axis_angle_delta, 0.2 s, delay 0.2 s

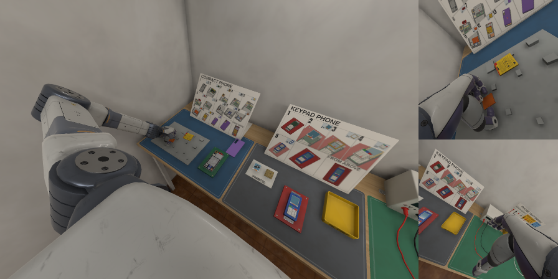R 405 -425 1266, 0 0 -100, 100 0 0, 96, tips 15 -12 123, 21 106 124, 4 106 125, -13 107 122, -28 104 102. L 405 588 853, 0 0 -100, -95 -30 0, 20, tips 17 -23 106, 17 -71 108, 7 -44 74, -10 -40 66, -21 -39 59. Head 39 50. Camera 110 48 1541, 50 40 -77, 62 -78 0

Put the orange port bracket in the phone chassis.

right position: 0.0 0.0 0.0
left position: 0.0 0.0 -0.1; gripper: 1.5; thumb: 0.0 -0.5 0.0; index: 0.0 0.5 0.0; middle: 0.0 0.0 -0.1; ring: 0.0 0.0 0.0; little: 0.0 0.0 -0.1
